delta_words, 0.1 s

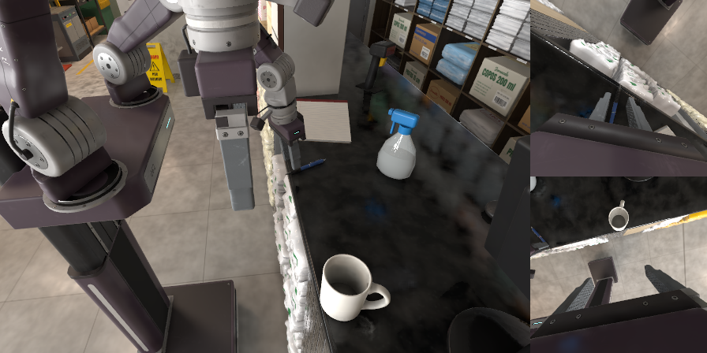R -40 219 280, 0 100 0, 9 0 -100, 110. L 52 490 639, 15 98 8, -44 -1 90, 35. Camera 538, -3 65 76, 100 5 0

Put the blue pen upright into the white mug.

R right 0 L right 3 down 25 tipaway 0 close 2
